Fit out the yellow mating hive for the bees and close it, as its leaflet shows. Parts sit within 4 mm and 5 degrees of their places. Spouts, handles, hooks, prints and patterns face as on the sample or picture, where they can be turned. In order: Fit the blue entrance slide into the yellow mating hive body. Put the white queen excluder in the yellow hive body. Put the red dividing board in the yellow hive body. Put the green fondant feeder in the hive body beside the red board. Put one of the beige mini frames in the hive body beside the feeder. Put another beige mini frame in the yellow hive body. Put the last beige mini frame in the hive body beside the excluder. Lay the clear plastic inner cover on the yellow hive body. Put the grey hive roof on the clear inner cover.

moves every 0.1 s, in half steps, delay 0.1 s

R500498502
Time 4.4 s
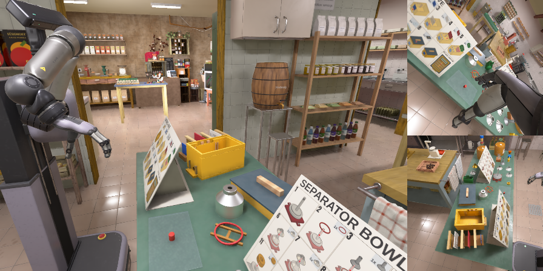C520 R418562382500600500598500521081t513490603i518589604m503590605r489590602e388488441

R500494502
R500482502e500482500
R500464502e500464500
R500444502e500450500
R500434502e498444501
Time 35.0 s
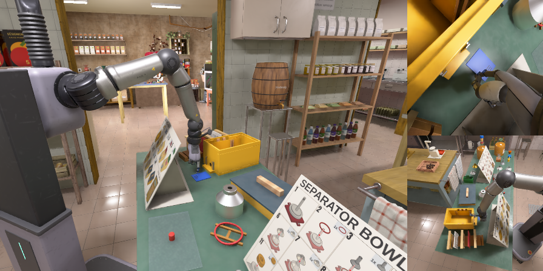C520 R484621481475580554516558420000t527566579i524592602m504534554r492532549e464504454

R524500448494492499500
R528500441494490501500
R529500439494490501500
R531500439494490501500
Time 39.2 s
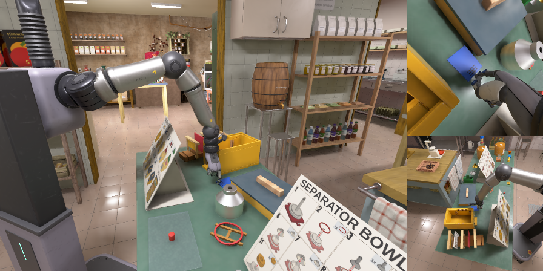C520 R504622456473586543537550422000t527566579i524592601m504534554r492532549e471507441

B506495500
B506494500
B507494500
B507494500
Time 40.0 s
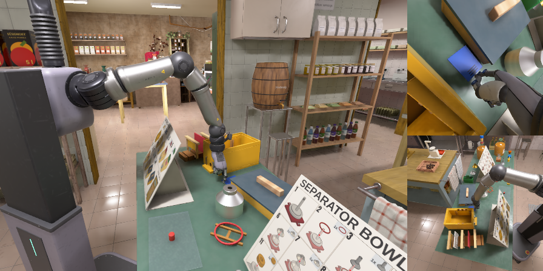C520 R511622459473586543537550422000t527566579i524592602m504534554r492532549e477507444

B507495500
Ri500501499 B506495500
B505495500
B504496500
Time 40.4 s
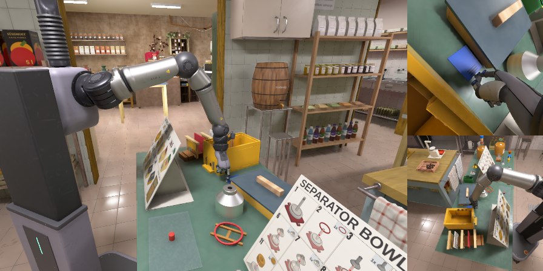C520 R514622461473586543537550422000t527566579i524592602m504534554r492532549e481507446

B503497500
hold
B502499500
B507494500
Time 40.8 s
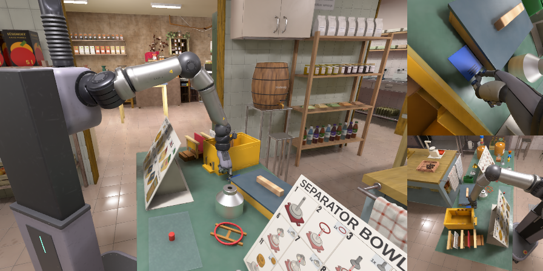C520 R516622462473586543537550422000t527566579i524593601m504534554r492532549e483507447

Ri500499500 B518485499
B529475499
B537468500
B541465500
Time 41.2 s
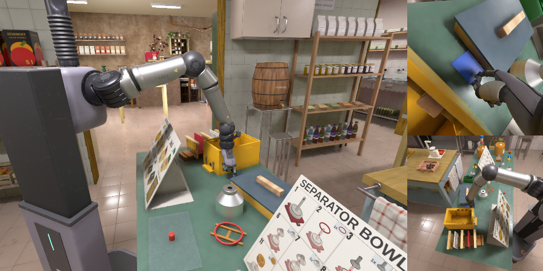C520 R523621465474586543537550422000t527566579i524592602m504534554r492532549e491507451

B540466500
Ri502503500 B534471500
B524479500
Ri502500500 B512490500
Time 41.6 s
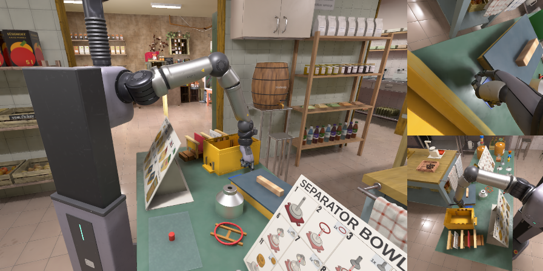C520 R545622476473587542536550421000t527566579i523591602m504534554r492532549e510507461

Ri502501500
Ri502501499
hold
hold
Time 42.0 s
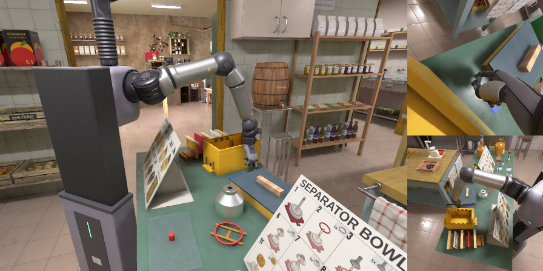C520 R547622477474587543537550421000t527566579i524592602m504534554r492532549e514507463

hold
hold
hold
R489482495
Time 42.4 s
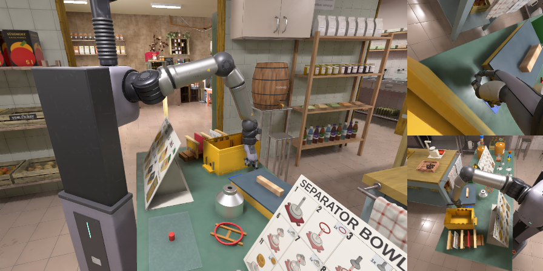C520 R548622477473586543536550422000t527566579i525592601m504534554r492532549e514507462

R480472489
R456470477
R432478464
R408488452
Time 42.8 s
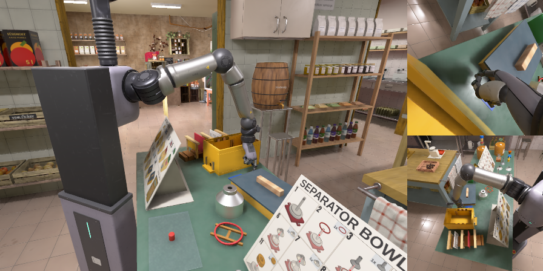C520 R545619476473586543537550422000t527566579i525592601m504534554r492532549e513503462

R394494443
R387496439
R388498441
R407502452
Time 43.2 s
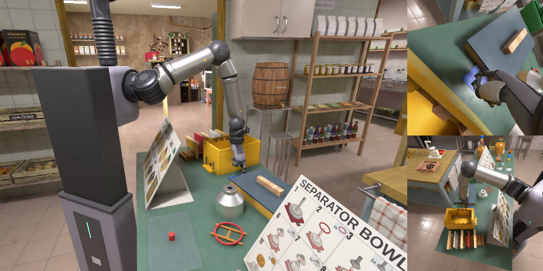C520 R530618468474586543537550422000t527566579i525592601m504534554r492532549e510497464

R429508463
R454518475
R476524488
R494520499500498500500
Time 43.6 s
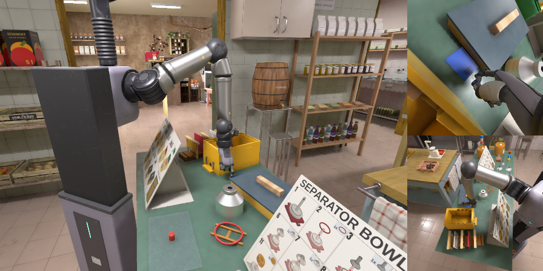C520 R517619461474586543537550422000t527566579i525592601m504534554r492532549e508496467

R507512506
R516504510
R525500514
R536498521
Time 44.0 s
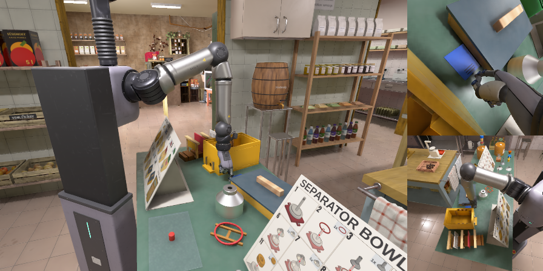C520 R517622461473586543537550422000t527566579i525592601m504534554r492532549e509499467

R546498525
R551498528
R553498529
R552498531
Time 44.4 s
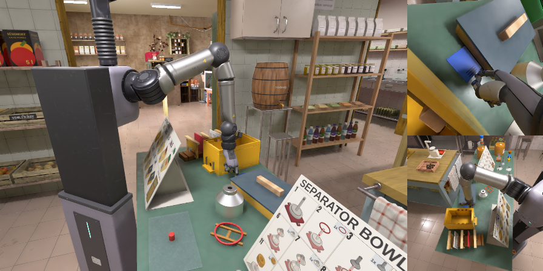C520 R524622464473586543537550422000t527566579i525592601m504534554r492532549e510499466

R552498531
R552498531e511516486
R552498531e511518486
R555498529e511520488
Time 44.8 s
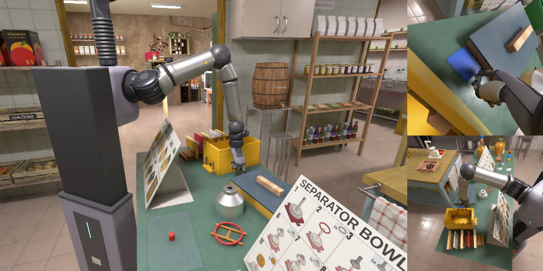C520 R533622469473586543537550422000t527566579i525592601m504534554r492532549e511501464

R553498529e510522492
R549498526e510522494
R542498524e508518494
R527498515
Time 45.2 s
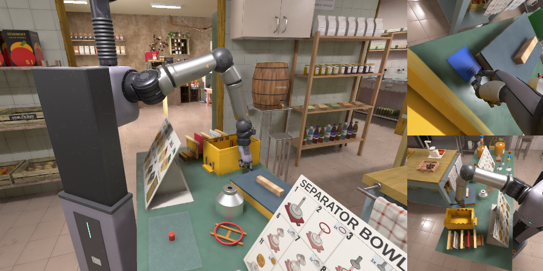C520 R541622474473586543537550422000t527566579i525592601m504534554r492532549e513504463

hold
R503498503
hold
hold
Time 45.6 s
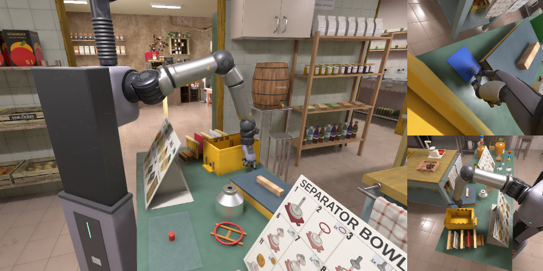C520 R545622476473586543537550422000t527566579i525592601m504534554r492532549e514506462

R494500501
R489502502
R493502503
R501500504
R512500509
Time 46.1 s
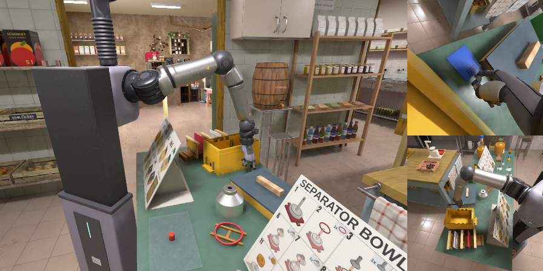C520 R544622476473586543537550422000t527566579i525592601m504534554r492532549e513506463

R522498511
R528498513
R531498515i499499501
R531498515i500500501
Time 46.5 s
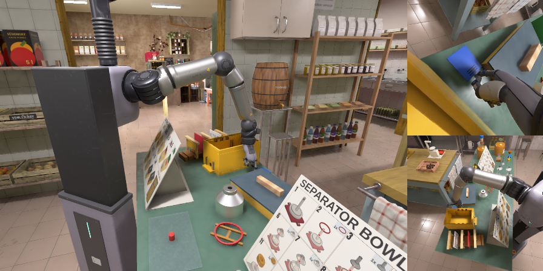C520 R547622478473586543537550422000t527566579i525592601m504534554r492532549e514507463

R529498515
R529498515
R526500512i500501499
hold
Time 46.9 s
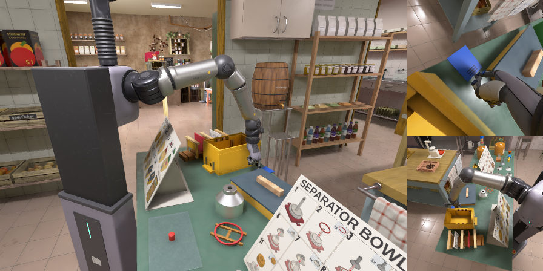C520 R553622480473586543537550422000t527566579i524592602m504534554r492532549e515510463

hold
R501498502i501500500
hold
hold
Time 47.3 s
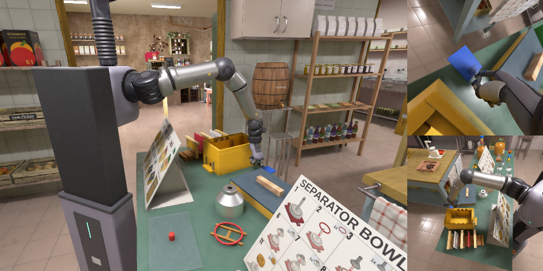C520 R555622481473586543537550422000t527566579i524592602m504534554r492532549e515512463

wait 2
R495488497
R495478497504502501500
R501468506514502503500i499500500
R512466519523502505500
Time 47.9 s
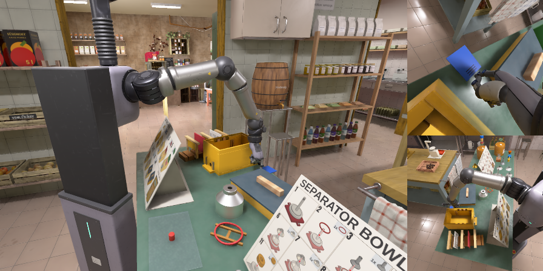C520 R555621481473586543537550422000t527566579i525592602m504534554r492532549e515511462

R525472541533500510500
R536482556536500513500
R538492556534500512500
R533502545527500508500
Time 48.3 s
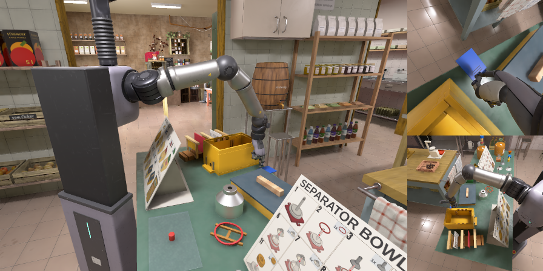C520 R558616487470577556534563430000t527566579i524592602m504534554r492532549e517512455

R520512527518500504500
R509520512
R502520500502502499500
R499512494495502497500
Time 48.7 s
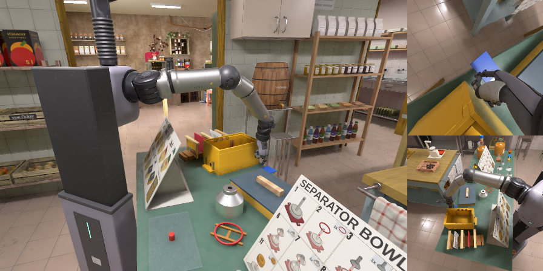C520 R562618492467569564532572438000t527566579i524592602m504534554r492532549e518519453

R500506490487500493500
R500504490482500490500
R501504488478500489500
R501506486478500489500
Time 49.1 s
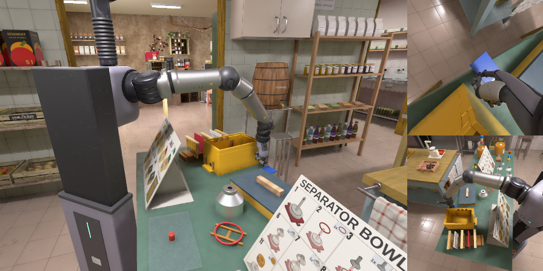C520 R563620491469573561533568435000t527566579i524592602m504534554r492532549e518520455

R503504480480500489500e497496522
R503504476482500490500
R505504470485500492500i501501500
R508502467487500493500
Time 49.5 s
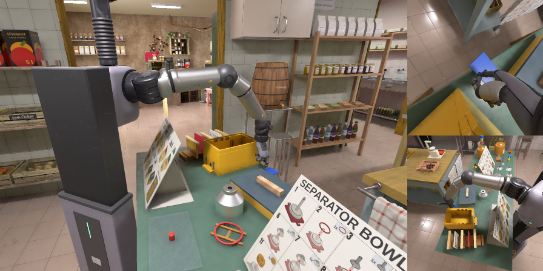C520 R563621488474581552537558428000t527566579i524592602m504534554r492532549e517518459

R508502467487500493500
R507502471489500495500
R505502479491500496500
R501500488
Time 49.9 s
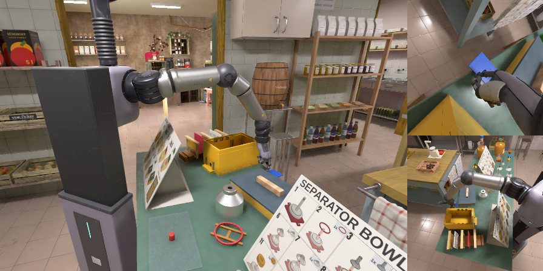C520 R565622483477586546539552424000t527566579i525592602m504534554r492532549e517518460

hold
Ri499501499
hold
hold
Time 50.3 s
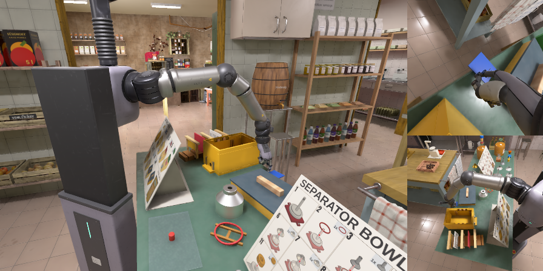C520 R565622481478587544539549422000t527566579i524592602m504534554r492532549e516518461

hold
R497486503
R497476503i500499501
R504466499495500497500
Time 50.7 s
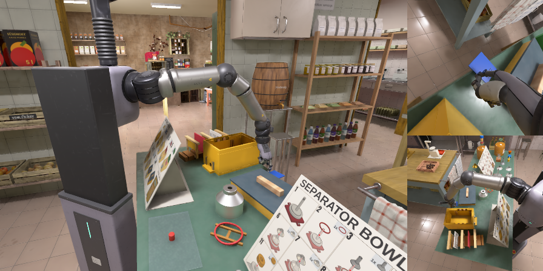C520 R565622481478587544539549422000t527566579i524593601m504534554r492532549e516517461

R515466489488498491500
R530476478477496484500
R544490469468494480500
R551502465460492476500
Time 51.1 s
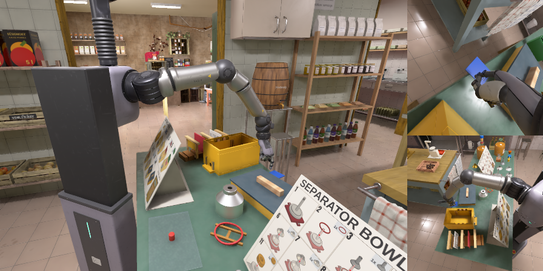C520 R568617480481590539542543420000t527566579i524592602m504534554r492532549e515514463

R554506463459492474500
R554508463459492474500
R549506466463492475500
R539506472468492480500
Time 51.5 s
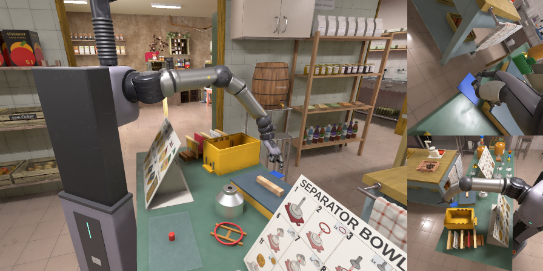C520 R577619473492598517549519415000t527566579i524592602m504534554r492532549e513520472

R529504480477494484500
R517502488486496491500
hold
hold
